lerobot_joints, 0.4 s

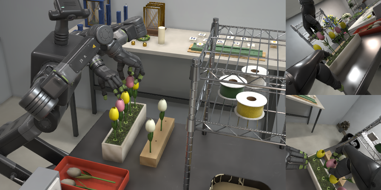R joints -33 108 87 114 106 -89 27, 405 -292 223, -1 1 -100, 94 34 0, 25, tips 15 26 125, 23 66 126, 6 65 125, -10 43 56, -22 42 51. L joints 118 -4 -88 127 41 -82 98, 315 -197 93, 33 -31 -89, -65 61 -45, 96, tips 15 12 123, 21 -106 124, 4 -107 125, -13 -107 122, -28 -104 102. Torso joints 182. Camera 577 -1494 840, -9 87 -49, 99 10 0
{"right_j1.pos": -33.2, "right_j2.pos": 108.4, "right_j3.pos": 87.2, "right_j4.pos": 113.6, "right_j5.pos": 106.1, "right_j6.pos": -88.5, "right_j7.pos": 26.7, "right_grip.pos": 26, "right_thumb_x.pos": 15.4, "right_thumb_y.pos": 25.5, "right_thumb_z.pos": 124.7, "right_index_x.pos": 22.9, "right_index_y.pos": 65.5, "right_index_z.pos": 125.8, "right_middle_x.pos": 5.6, "right_middle_y.pos": 64.9, "right_middle_z.pos": 124.8, "right_ring_x.pos": -10.2, "right_ring_y.pos": 42.7, "right_ring_z.pos": 55.8, "right_little_x.pos": -21.9, "right_little_y.pos": 41.8, "right_little_z.pos": 50.9, "left_j1.pos": 117.9, "left_j2.pos": -3.5, "left_j3.pos": -87.9, "left_j4.pos": 126.8, "left_j5.pos": 40.6, "left_j6.pos": -82.4, "left_j7.pos": 97.6, "left_grip.pos": 100, "left_thumb_x.pos": 15.0, "left_thumb_y.pos": 12.3, "left_thumb_z.pos": 123.0, "left_index_x.pos": 20.9, "left_index_y.pos": -105.5, "left_index_z.pos": 124.3, "left_middle_x.pos": 3.9, "left_middle_y.pos": -106.5, "left_middle_z.pos": 125.1, "left_ring_x.pos": -12.6, "left_ring_y.pos": -106.9, "left_ring_z.pos": 121.5, "left_little_x.pos": -28.2, "left_little_y.pos": -104.4, "left_little_z.pos": 102.2, "t1.pos": 181.6}

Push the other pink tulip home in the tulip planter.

{"right_j1.pos": -33.4, "right_j2.pos": 107.7, "right_j3.pos": 86.8, "right_j4.pos": 114.6, "right_j5.pos": 105.7, "right_j6.pos": -87.8, "right_j7.pos": 26.9, "right_grip.pos": 10, "right_thumb_x.pos": 17.8, "right_thumb_y.pos": 48.5, "right_thumb_z.pos": 117.8, "right_index_x.pos": 21.1, "right_index_y.pos": 50.3, "right_index_z.pos": 120.8, "right_middle_x.pos": 5.6, "right_middle_y.pos": 57.8, "right_middle_z.pos": 122.1, "right_ring_x.pos": -10.3, "right_ring_y.pos": 42.6, "right_ring_z.pos": 55.7, "right_little_x.pos": -21.3, "right_little_y.pos": 41.1, "right_little_z.pos": 51.3, "left_j1.pos": 117.9, "left_j2.pos": -3.5, "left_j3.pos": -87.9, "left_j4.pos": 126.9, "left_j5.pos": 40.6, "left_j6.pos": -82.4, "left_j7.pos": 97.6, "left_grip.pos": 100, "left_thumb_x.pos": 15.0, "left_thumb_y.pos": 12.0, "left_thumb_z.pos": 123.1, "left_index_x.pos": 20.9, "left_index_y.pos": -106.6, "left_index_z.pos": 124.1, "left_middle_x.pos": 4.0, "left_middle_y.pos": -106.1, "left_middle_z.pos": 124.9, "left_ring_x.pos": -12.6, "left_ring_y.pos": -106.9, "left_ring_z.pos": 121.5, "left_little_x.pos": -28.2, "left_little_y.pos": -104.4, "left_little_z.pos": 102.2, "t1.pos": 181.6}
